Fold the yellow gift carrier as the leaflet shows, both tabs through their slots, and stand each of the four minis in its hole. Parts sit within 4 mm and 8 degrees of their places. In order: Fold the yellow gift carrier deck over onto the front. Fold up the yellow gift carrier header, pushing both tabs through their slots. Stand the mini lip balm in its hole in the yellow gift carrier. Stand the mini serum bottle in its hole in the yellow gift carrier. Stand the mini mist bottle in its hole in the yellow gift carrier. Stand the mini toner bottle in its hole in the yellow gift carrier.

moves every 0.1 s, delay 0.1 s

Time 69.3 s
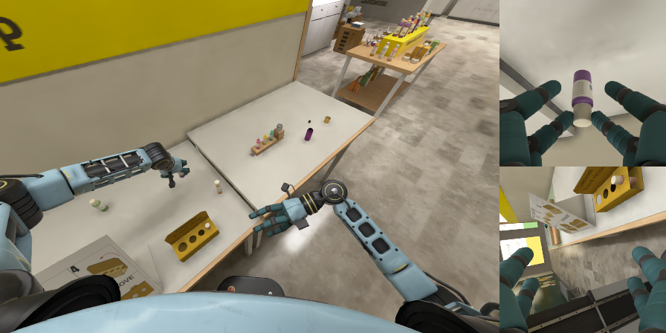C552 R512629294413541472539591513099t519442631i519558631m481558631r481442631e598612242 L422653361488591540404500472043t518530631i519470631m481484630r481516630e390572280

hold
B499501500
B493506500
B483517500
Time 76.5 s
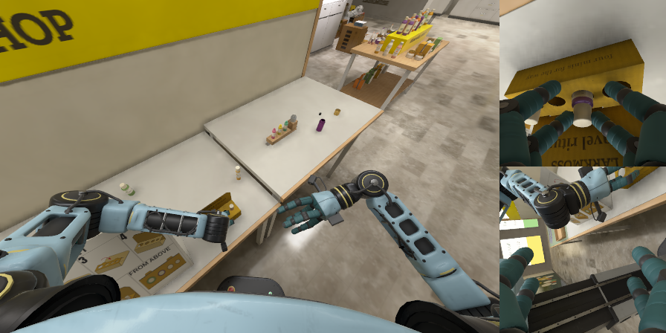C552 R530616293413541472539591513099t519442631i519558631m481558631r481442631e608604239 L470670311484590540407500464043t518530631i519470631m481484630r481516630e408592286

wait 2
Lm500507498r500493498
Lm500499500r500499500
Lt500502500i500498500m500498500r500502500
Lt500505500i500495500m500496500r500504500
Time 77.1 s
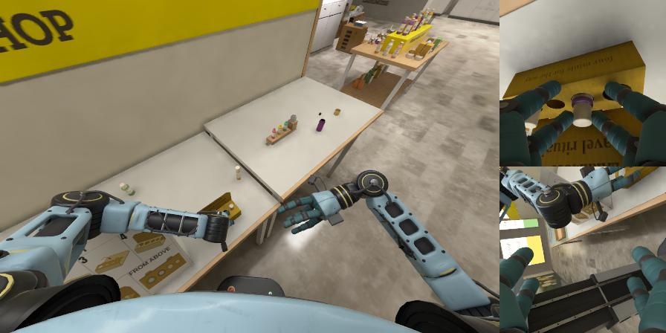C552 R530616293413541472539591513099t519442631i519558631m481558631r481442631e608604239 L470670311484590540407500464043t518530631i519470631m481482631r481517631e409592286

Lt500507500m500489500r500513500
Lt501508500i500499500m500486500r500515500
Lt501507501m500489500r500511500
Lt501506501
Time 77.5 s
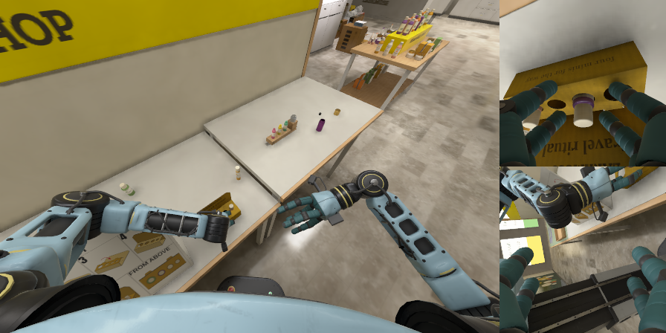C552 R530616293413541472539591513099t519442631i519558631m481558631r481442631e608604239 L471670311484590540407500464052t518535630i519467631m481470631r481530631e408592286

Lt501505501
hold
L499500499t501504500
L499496498
L500489497
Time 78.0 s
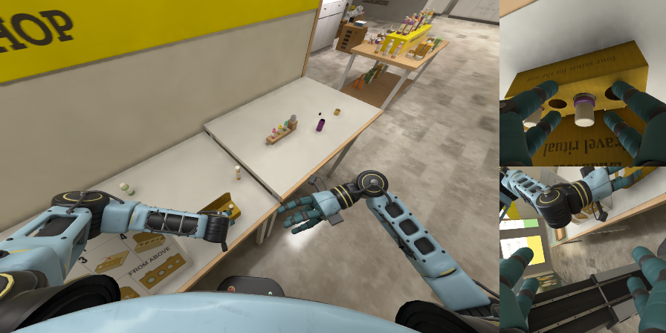C552 R530616293413541472539591513099t519442631i519558631m481558631r481442631e608604239 L471670311484590540407500464054t519538631i519468631m481468631r481532631e408592286

L502480495t500499500
L505470496500502500500t500493500
L509462499501505501500t499492500e499487509
L513457506501509501500e501483513
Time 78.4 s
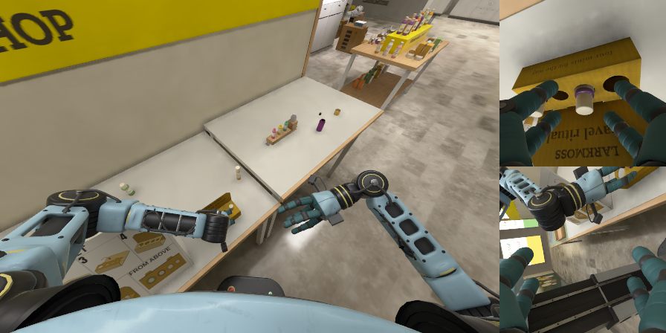C552 R530616293413541472539591513099t519442631i519558631m481558631r481442631e608604239 L472663310485590540406500465052t519536631i519468631m481468631r481532631e407589287

L517455516501513501500
L518458528501517500500t500499500
L518464540502520500500
L516473549503522500500
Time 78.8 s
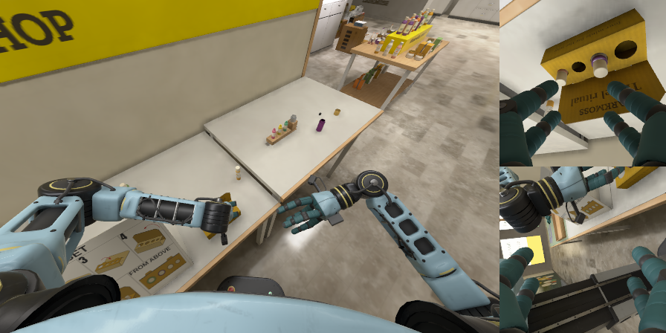C552 R530616293413541472539591513099t519442631i519558631m481558631r481442631e608604239 L478648317492590543402500481048t518532631i519468631m481468631r481532631e407582292

L513481555503523500500
L509490559502523499500
L506500561502523499500e501483508
L503509562503523499500e504489507
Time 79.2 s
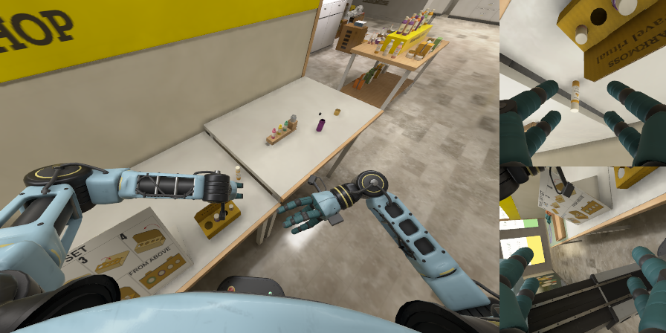C552 R530616293413541472539591513099t519442631i519558631m481558631r481442631e608604239 L482643336504589546400500508048t518532631i519468631m481468631r481532631e408576295

L501516561503523499500
L499521556503522499500
L498523548503520499500
L497521537503516499500
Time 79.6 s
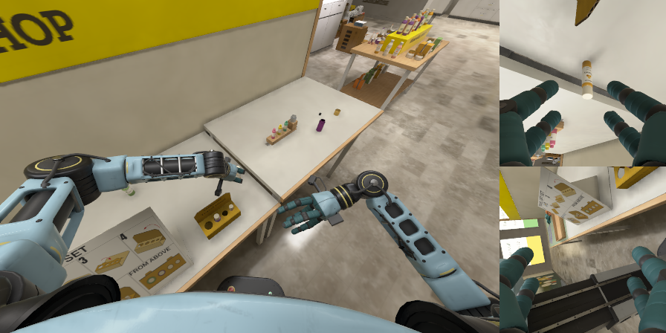C552 R530616292413541472539591513099t519442631i519558631m481558631r481442631e608604238 L483648357516588545406500534048t518532631i519468631m481468631r481532631e411575298

L497516526502511499500
L498511515501507500500
L499506506
hold
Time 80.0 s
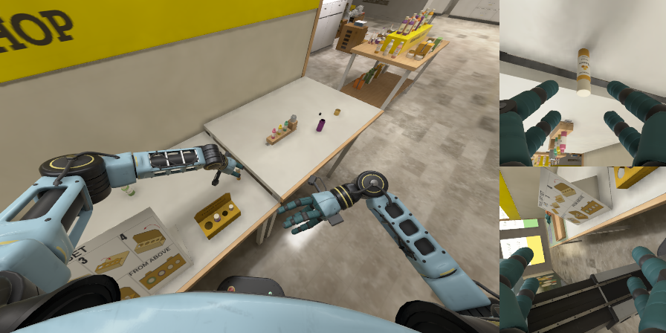C552 R530616292413541472539591513099t519442631i519558631m481558631r481442631e608604238 L483654366523587544411500546048t518532631i519468631m481468631r481532631e414576299

hold
hold
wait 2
L501507502t500497500i500505500m500505500r500495500
L503516506t500488497i500518496m500517496r500483496
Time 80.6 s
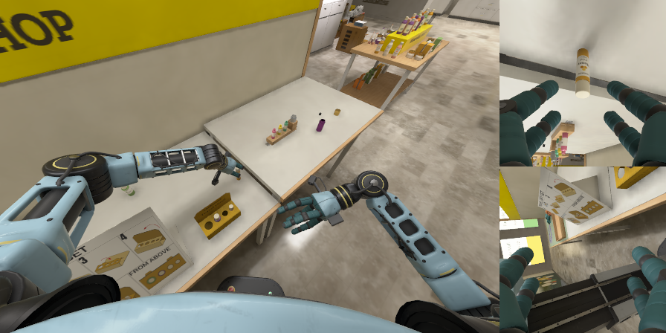C552 R530616292413541472539591513099t519442631i519558631m481558631r481442631e608604238 L483654366523587544412500547048t518532631i519468631m481468631r481532631e415576299

L506525509t500495499i500508499m500507499r500493499
L506528509t500501500i500498500m500498500r500502500
L505524507m500493502r500507502
L502517503t500503501
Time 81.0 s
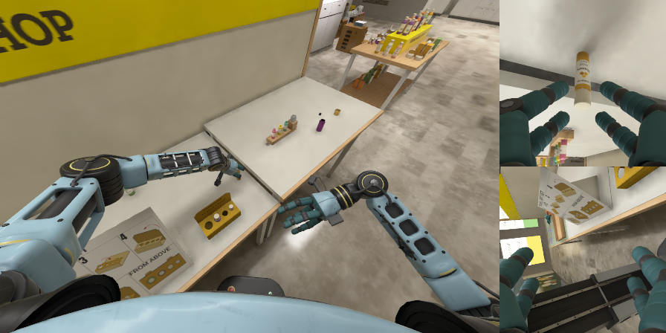C552 R530616292413541472539591513099t519442631i519558631m481558631r481442631e608604238 L485663369523587543412500547036t518527630i519475630m481475630r481525630e421581300

L501509501r500503501
hold
hold
hold
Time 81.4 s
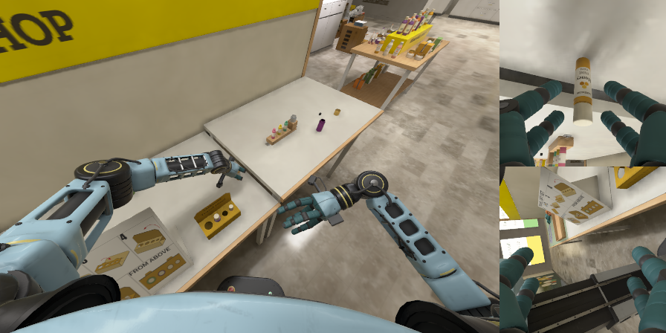C552 R530616292413541472539591513099t519442631i519558631m481558631r481442631e608604238 L485666370523587544412500547041t518529631i519471631m481471631r481529631e423582300

Lm500507500r500492500
Lm500511500r500489500
Lm500513498r500486498
Lm500514497r500486497
